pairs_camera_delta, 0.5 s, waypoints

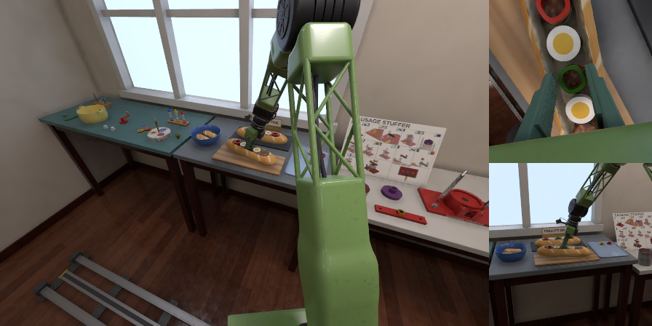R 26 -90 1005, -26 61 75, 62 -49 61, 36. Base. Camera 620, 0 -79 -62

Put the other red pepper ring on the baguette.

position x=+4 y=-15 z=-12 rotation rx=+0.0 ry=+0.4 rz=+0.3 grip=+7 | base forward=+0 left=+0 turn_left=+0.0
